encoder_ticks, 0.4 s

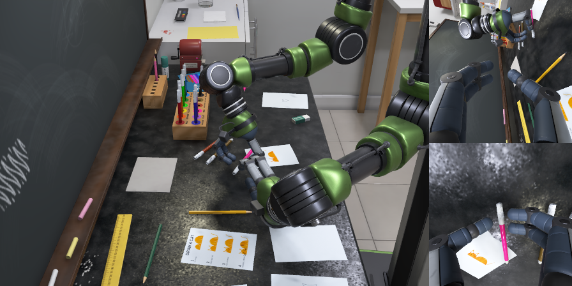R joints -28 11 77 33 -111 52, 424 34 20, 4 8 -100, 94 -34 1, 20, tips 0 -19 130, 12 18 130, -12 18 130. L joints 49 -12 106 40 -109 -100, 377 262 159, 46 -87 -15, -13 10 -99, 22, tips 0 20 146, 12 -19 147, -12 -18 146. Torso joints 659. Base. Camera 326 1044 734, 13 -83 -54, -99 -14 -2
1729,2179,2924,2428,789,2642,20,0,-19,130,12,18,130,-12,18,130,2602,1914,3252,2498,805,908,22,0,20,146,12,-19,147,-12,-18,146,659,0,0,2048

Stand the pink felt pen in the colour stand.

1734,2225,2837,2436,762,2634,20,0,-20,130,12,18,130,-12,17,130,2602,1915,3252,2498,805,908,22,0,19,146,12,-19,147,-12,-19,146,659,0,0,2048
